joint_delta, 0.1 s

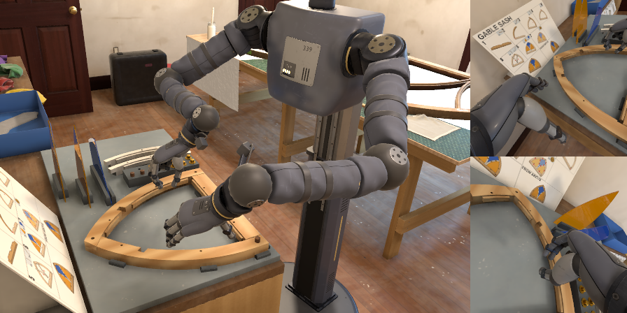R joints 50 33 -80 115 18 -105 105, 477 -140 97, 3 -2 -100, 83 -55 4, 22, tips 15 28 124, 24 65 125, 6 65 125, -10 40 66, -21 39 60. L joints 59 35 -47 65 92 -78 -25, 612 197 194, -31 -22 -93, -66 75 4, 96, tips 15 12 123, 21 -106 124, 4 -106 125, -13 -107 122, -28 -104 102. Torso joints 829. Base. Camera 1056 768 761, -60 -65 -47, -75 66 3

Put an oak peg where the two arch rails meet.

R487588529515514530511499t500500500i500500501m500499499r500500501l500500500 L500500500501500500500500 B500500500
